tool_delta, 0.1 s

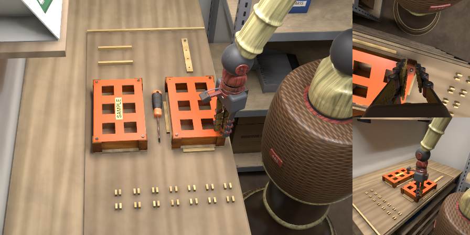R 203 1121 939, 0 100 1, 42 1 -91, 19. Base. Camera 1208, 4 75 66, 100 -5 0

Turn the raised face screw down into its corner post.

R499500496 B500500500
